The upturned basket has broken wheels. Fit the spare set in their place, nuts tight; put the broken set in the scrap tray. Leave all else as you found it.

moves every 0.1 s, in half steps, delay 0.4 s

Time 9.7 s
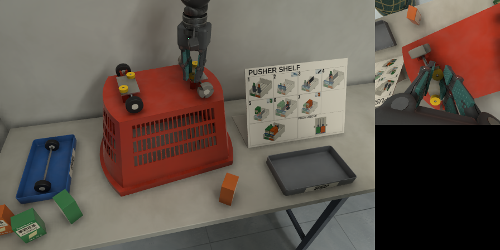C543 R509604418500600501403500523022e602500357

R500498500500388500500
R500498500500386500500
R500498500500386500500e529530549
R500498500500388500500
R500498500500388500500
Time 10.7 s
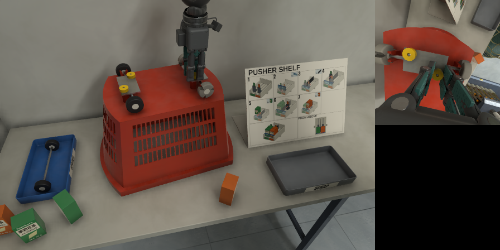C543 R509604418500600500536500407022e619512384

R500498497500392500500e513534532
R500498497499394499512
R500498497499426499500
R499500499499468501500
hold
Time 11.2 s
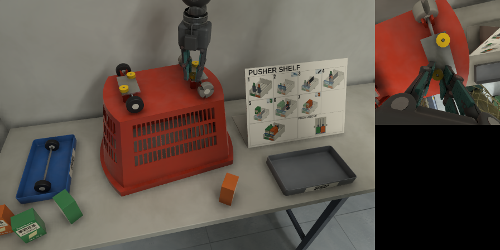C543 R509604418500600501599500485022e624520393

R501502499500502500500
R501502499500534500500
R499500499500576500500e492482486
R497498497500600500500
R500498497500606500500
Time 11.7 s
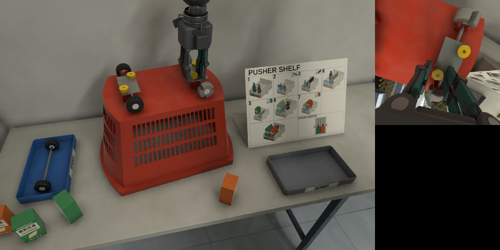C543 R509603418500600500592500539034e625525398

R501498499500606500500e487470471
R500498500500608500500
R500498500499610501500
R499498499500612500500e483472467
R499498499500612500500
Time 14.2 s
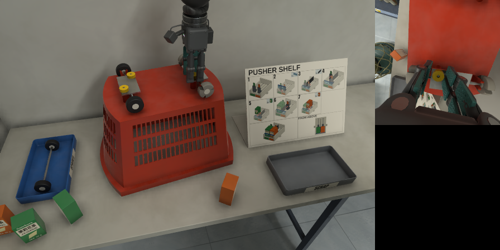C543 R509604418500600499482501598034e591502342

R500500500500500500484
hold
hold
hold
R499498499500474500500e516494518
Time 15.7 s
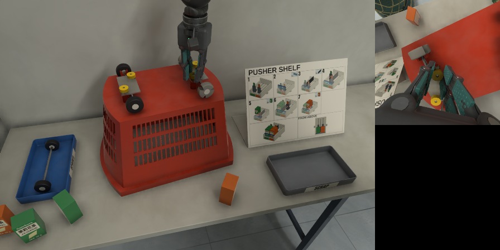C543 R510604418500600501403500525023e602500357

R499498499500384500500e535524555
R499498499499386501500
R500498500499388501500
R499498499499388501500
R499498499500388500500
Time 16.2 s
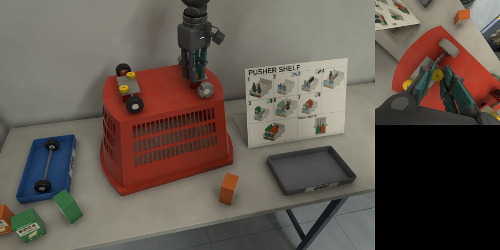C543 R510604418501600500435501424022e612505372

R499498499500390500500e524534543
R499498499499390501500
R499498499499390501500
R499498499500392500500
R500498497500394500500e516532532
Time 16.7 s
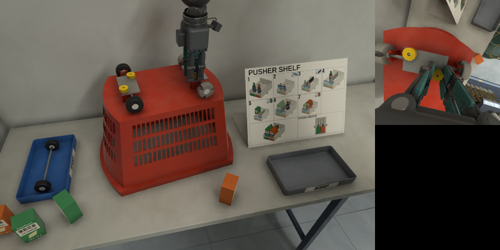C543 R510604418501600500537500407022e619512384

R500498497500394500500
R500498497500396500512
R500498497499432501500
R500498497499474501500
hold
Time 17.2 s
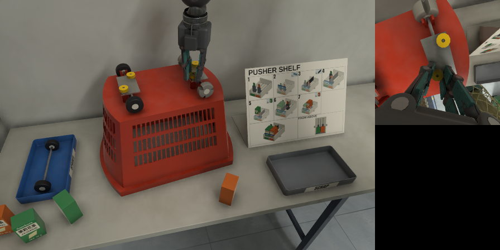C543 R509604418500600501599500485022e624520394

R500502500499504499500
R500500500499538499500e495496494
R499500499500580500500
R499498499500600500500
R500496497500604500500e488472475
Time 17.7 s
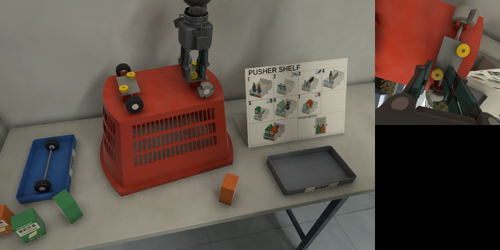C543 R509604418499600500593501536034e626524397

R500498500500606500500
R500500500500610500500
R500498500500612500500e483468467
R500498497500610500500
R499498499500610500500
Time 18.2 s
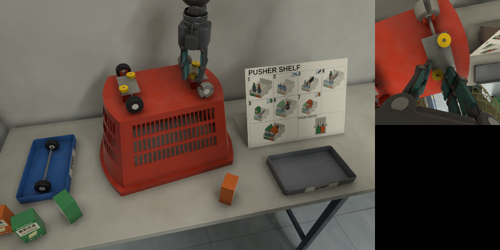C543 R509604418500600500594500467034e623519393

R500500500500612500500e476472459
R499498499500612500500
R501498499499614499500
R500498500500616500500e472476455
R499500499500616500500
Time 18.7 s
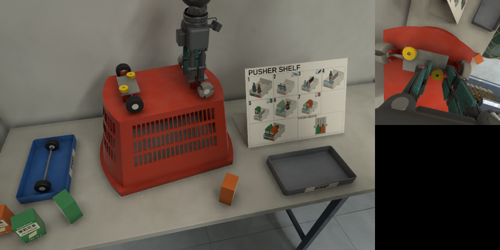C543 R509604418500600500518500402034e618510383

R500500500500616500500
R499498499500616500500
R500498497500616500500
R500498497500616500500e464490446
R500500500500618500500
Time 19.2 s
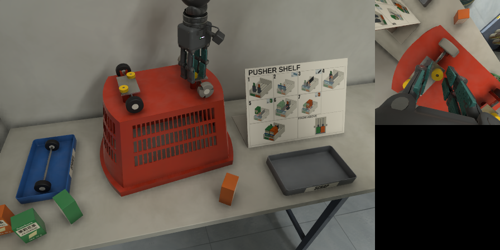C543 R509604418500600500420500440034e611504371

R500500500500616500500
R499500499500616500500
R500500497500616500500e462504448
R501500499500604500500
R500500500500562500500
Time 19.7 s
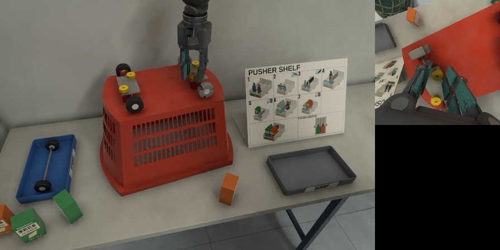C543 R509603418500600500411500546034e601500355

hold
hold
R501500499500500500484
hold
hold
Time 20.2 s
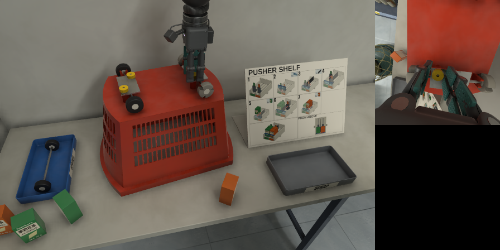C543 R509603418500600500485500599034e591501343

hold
R500500500500498500500
R500500500500468500494
R500500500500420500500
R500500500500392500500
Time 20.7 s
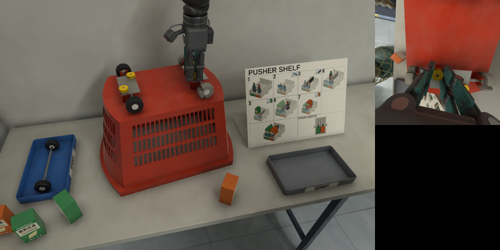C543 R510603418500600500486500599023e591501342

R500500500500384500500e543496558
R500498500500384500500
R500498500500384500500
R500498500500382500500
R500498500500382500500e541512562
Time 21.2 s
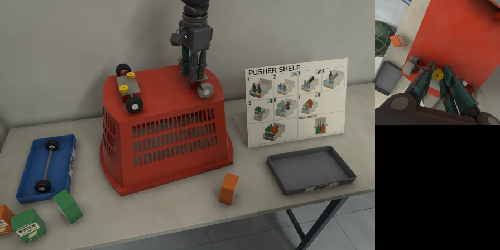C543 R510603418500600500439500579022e596500349

R500498500500384500500
R499498501499384499500
R500498500499384499500
R500498500500384500500e533526554
R500498500500384500500
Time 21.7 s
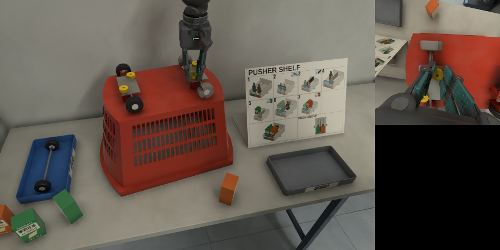C543 R510604418500600501402500479022e607501364

R500498500500386500500
R499498499500390500500
R499498499500390500500e524530543
R499498499500388500500
R500498500500388500500
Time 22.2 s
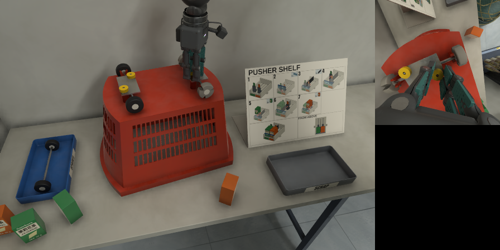C543 R510604418500600500476500403022e616508379

R499498499500390500500e518534535
R500498497500392500500
R500498497500394500500
R500500497500394500500
R500500497500398500512e513532526
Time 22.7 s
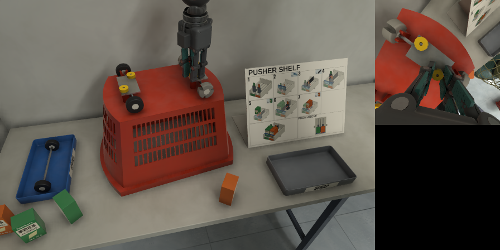C543 R509604418500600500573500432022e621516389

R500500497500434500500
R501500499499476501500
R500500497
R499500499500506500500
R499500499500542500500
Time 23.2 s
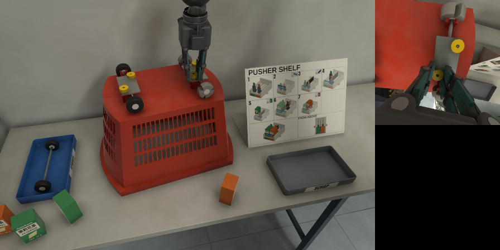C543 R509603418500600501597500526022e625524397

R500500500500584500500
R500498497500602500500e490472477
R500496497500604500500
R499500499500608500500
R499500499500610500500e484472471
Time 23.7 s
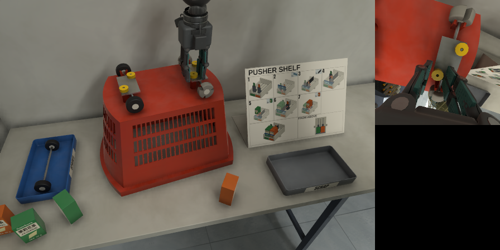C543 R509604418500600500597500524034e625524397

R499498499500610500500
R500498500499610501500
R500498500499612501500
R501498499500612500500
R499498499500612500500e476474459
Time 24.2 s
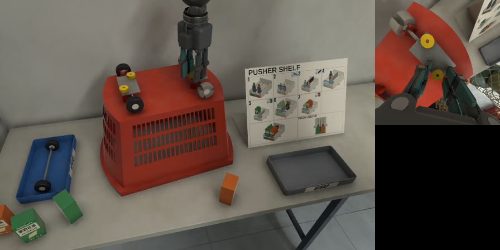C543 R509604418500600500571500430034e622516389

R500498497500614500500
R500498500500614500500
R499498499500616500500
R499500499500616500500e468482451
R500500500500616500500
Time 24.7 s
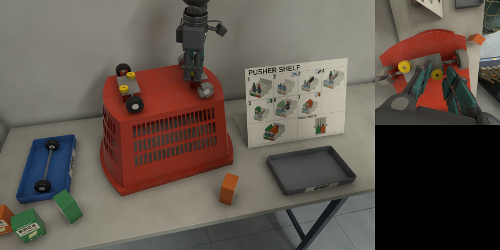C543 R509603418500600500472500404034e616508379

R501500499500616500500
R500498497500616500500
R499498499500616500500e464494449
R500500500500616500500
R500502500500616500500
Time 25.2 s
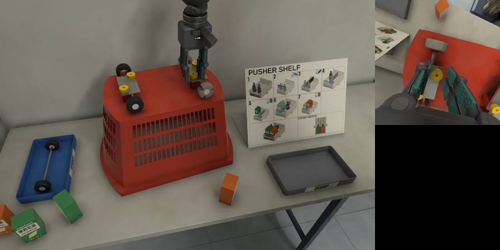C543 R509603418500600500402500482034e607502365

R499500499500618500500
R500498497500602500500
R501500499500556500500
hold
R501500501500502500500
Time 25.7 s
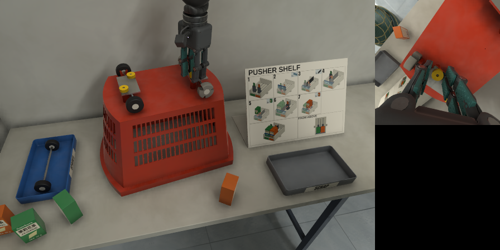C543 R510603418500600500441500581034e596500349

hold
hold
R499500499
R500500500500498500484
hold
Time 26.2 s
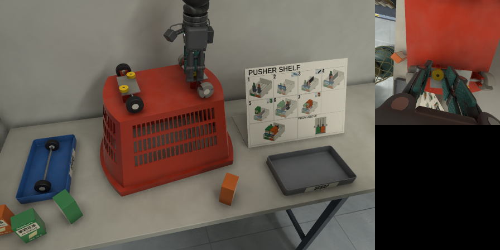C543 R510603418500600500486500599034e591501343

hold
hold
hold
R499500499500468500494
R499500499500422500500e531492539
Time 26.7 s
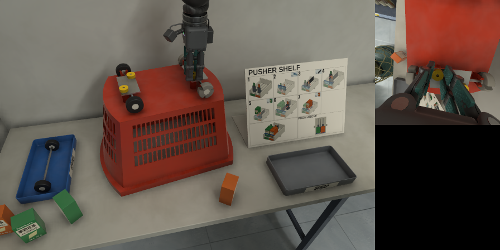C543 R510603418500600500485500599023e591501343

R500498500500398500500
R500498500500392500500
R499498499500390500500
R499498499500392500500e542504557
R499498499499392501500
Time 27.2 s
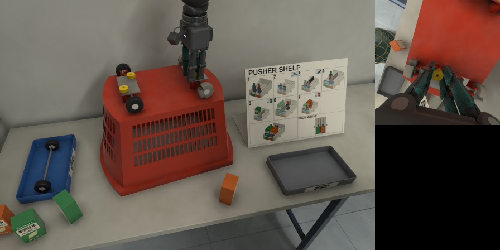C543 R510603418500600500449500586022e594501347

R500498500499392501500
R500498500500392500500
R499498499500390500500
R499498499500392500500
R500498500500392500500e532522552
